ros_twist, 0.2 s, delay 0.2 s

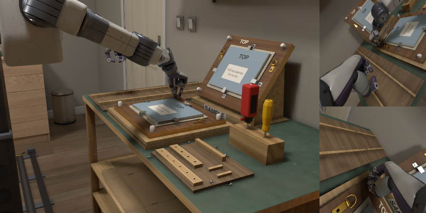R 676 137 68, 7 -2 -100, 86 50 5, 11, tips 12 33 123, 25 56 124, 4 62 126, -10 43 56, -22 42 51. L 451 321 203, 0 0 -100, -90 43 0, 5, tips 18 -33 106, 18 -61 108, 6 -43 74, -10 -40 66, -21 -39 60. Base. Camera -78 -1205 493, 42 85 -30, 89 -45 0

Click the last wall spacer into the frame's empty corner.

right_twist: {linear: {x: 0.000, y: 0.000, z: 0.000}, angular: {x: 0.00, y: 0.00, z: 0.00}}
right_gripper: {position: 0.028}
right_thumb: {thumb_x: 0.005, thumb_y: 0.008, thumb_z: 0.006}
right_index: {index_x: -0.010, index_y: -0.005, index_z: 0.005}
right_middle: {middle_x: 0.008, middle_y: -0.007, middle_z: -0.002}
right_ring: {ring_x: 0.000, ring_y: 0.003, ring_z: 0.017}
right_little: {little_x: 0.000, little_y: 0.004, little_z: 0.011}
left_twist: {linear: {x: 0.000, y: 0.000, z: 0.000}, angular: {x: 0.00, y: 0.00, z: 0.00}}
left_gripper: {position: 0.005}
left_thumb: {thumb_x: 0.000, thumb_y: 0.000, thumb_z: 0.000}
left_index: {index_x: 0.000, index_y: 0.000, index_z: 0.000}
left_middle: {middle_x: 0.000, middle_y: 0.000, middle_z: 0.000}
left_ring: {ring_x: 0.000, ring_y: 0.000, ring_z: 0.000}
left_little: {little_x: 0.000, little_y: 0.000, little_z: 0.000}
cmd_vel: {linear: {x: 0.000, y: 0.000}, angular: {z: 0.00}}
